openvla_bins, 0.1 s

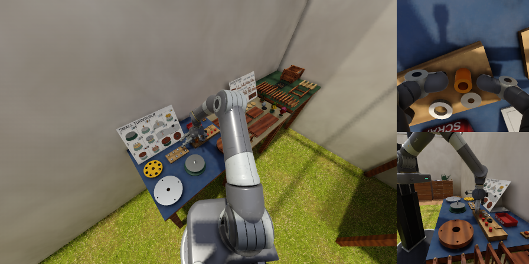R -12 75 1077, 0 66 75, -97 18 -16, 36, tips 0 -31 158, 30 124 157, 0 28 160, -30 125 157. Base. Camera 1703, 0 -66 -75

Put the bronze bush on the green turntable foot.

128 128 128 128 128 128 49 128 132 128 128 128 128 128 124 128 128 128 128 128 128 128
